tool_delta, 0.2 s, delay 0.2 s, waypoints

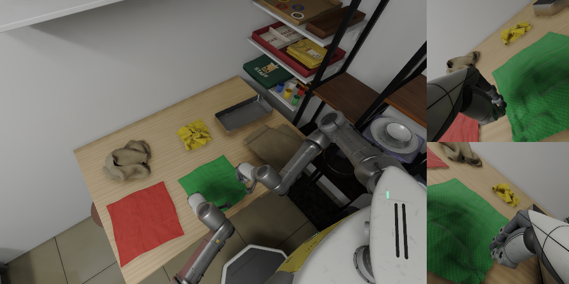R 153 1019 468, 0 100 0, -58 0 81, 0, tips 18 45 133, 25 56 136, 7 54 135, -11 55 131. L -46 1019 330, 0 100 0, 58 0 -82, 0, tips 18 -44 134, 25 -55 136, 6 -54 135, -11 -55 131. Base. Camera 1087, 1 83 56, 100 -2 0

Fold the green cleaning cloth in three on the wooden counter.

R500514500500500500566t494463501i501537500m500534501r500536501 L504485501500500500567t494536500i501463500m501462501r500464500 B499500500
